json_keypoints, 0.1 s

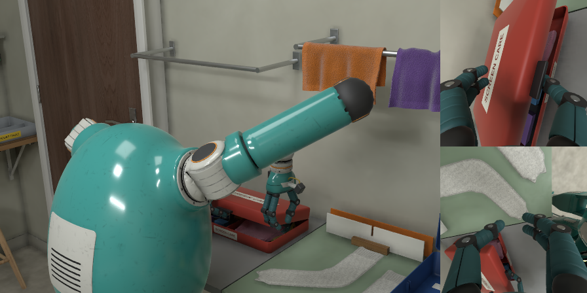R 316 -197 184, 1 0 -100, -99 16 -1, 29, tips 0 -24 145, 12 23 147, -12 23 146. L 436 108 124, 67 -41 -62, -73 -21 -65, 86, tips 0 53 146, 12 -51 146, -12 -51 146. Base. Camera -799 -1034 846, 69 65 -31, 68 -73 -4
{"right": {"points": [314.9, -196.5, 303.8, 340.0, -200.5, 184.0, 291.3, -192.7, 183.7], "thumb": [0.0, -23.8, 145.5], "index": [11.5, 22.6, 146.7], "middle": [-11.5, 22.7, 146.5]}, "left": {"points": [355.1, 157.4, 198.0, 396.9, 97.0, 89.3, 474.3, 119.3, 158.5], "thumb": [0.0, 52.6, 145.5], "index": [11.5, -50.6, 146.4], "middle": [-11.5, -50.9, 146.2]}, "base": [0.0, 0.0, 0.000]}

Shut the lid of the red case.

{"right": {"points": [315.0, -196.5, 303.3, 340.1, -200.7, 183.5, 291.1, -192.8, 183.2], "thumb": [0.0, -23.3, 145.4], "index": [11.5, 22.5, 146.7], "middle": [-11.5, 22.2, 146.4]}, "left": {"points": [352.8, 157.8, 185.9, 395.2, 97.5, 77.6, 471.7, 119.6, 146.2], "thumb": [0.0, 51.2, 145.8], "index": [11.5, -50.2, 146.4], "middle": [-11.5, -50.5, 146.2]}, "base": [0.0, 0.1, 0.000]}
